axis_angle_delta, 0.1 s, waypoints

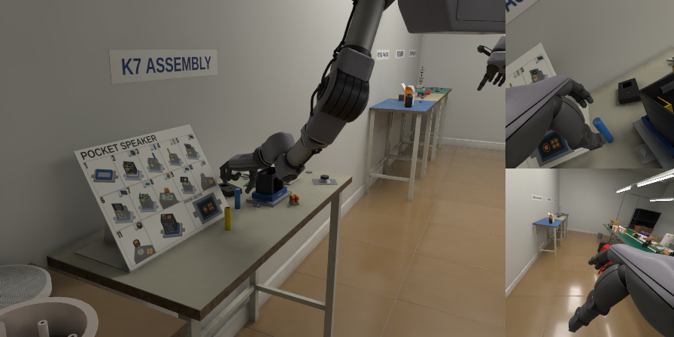R 500 -597 354, 49 1 -87, 38 -90 20, 96, tips 15 -12 123, 26 105 124, 5 106 125, -16 106 122, -40 102 103. L 313 501 83, 33 15 -93, -64 -69 -34, 62, tips 15 -9 124, 24 -85 125, 5 -86 125, -11 -40 66, -27 -38 59. Base. Camera -911 817 491, 92 -28 -27, -29 -96 0

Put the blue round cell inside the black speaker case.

right position: 0.1 0.0 0.0
left position: 0.1 -0.2 -1.8; rotation: -0.97 -0.22 0.07 0.9; gripper: 3.8; thumb: 0.0 -1.2 0.0; index: -0.1 1.2 0.0; middle: 0.0 1.2 0.0; ring: 0.0 0.0 0.0; little: 0.0 0.0 0.0
base: 0.0 0.0 0.0
